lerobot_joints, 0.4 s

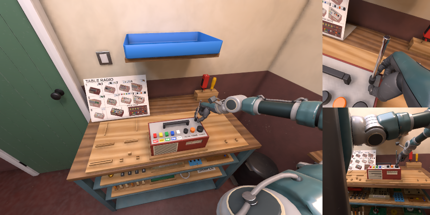R joints 44 106 -68 106 107 -22 22, 436 -468 156, 15 39 -91, 93 -38 -1, 13, tips 15 27 124, 15 67 126, 6 43 73, -10 41 65, -21 39 59. Torso joints 725. Base. Head -31 40. Camera 125 -49 636, 66 -39 -64, -51 -86 0
{"j1.pos": 43.7, "j2.pos": 105.9, "j3.pos": -68.2, "j4.pos": 105.6, "j5.pos": 107.2, "j6.pos": -22.1, "j7.pos": 22.3, "grip.pos": 13, "thumb_x.pos": 14.8, "thumb_y.pos": 27.3, "thumb_z.pos": 124.2, "index_x.pos": 15.4, "index_y.pos": 66.7, "index_z.pos": 125.5, "middle_x.pos": 6.4, "middle_y.pos": 43.3, "middle_z.pos": 73.5, "ring_x.pos": -10.2, "ring_y.pos": 40.9, "ring_z.pos": 65.4, "little_x.pos": -21.2, "little_y.pos": 39.2, "little_z.pos": 59.5, "t1.pos": 724.6, "forward.pos": 0.0, "left.pos": 0.0, "turn_left.pos": 0.0, "pan.pos": -30.5, "tilt.pos": 39.8}

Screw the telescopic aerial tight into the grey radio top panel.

{"j1.pos": 57.1, "j2.pos": 99.0, "j3.pos": -75.6, "j4.pos": 92.3, "j5.pos": 133.4, "j6.pos": -41.5, "j7.pos": -22.1, "grip.pos": 13, "thumb_x.pos": 15.0, "thumb_y.pos": 26.9, "thumb_z.pos": 124.9, "index_x.pos": 15.1, "index_y.pos": 65.6, "index_z.pos": 125.5, "middle_x.pos": 6.4, "middle_y.pos": 43.5, "middle_z.pos": 73.7, "ring_x.pos": -10.2, "ring_y.pos": 40.0, "ring_z.pos": 66.0, "little_x.pos": -21.6, "little_y.pos": 39.5, "little_z.pos": 58.9, "t1.pos": 724.6, "forward.pos": 0.0, "left.pos": 0.1, "turn_left.pos": 0.0, "pan.pos": -30.5, "tilt.pos": 39.8}
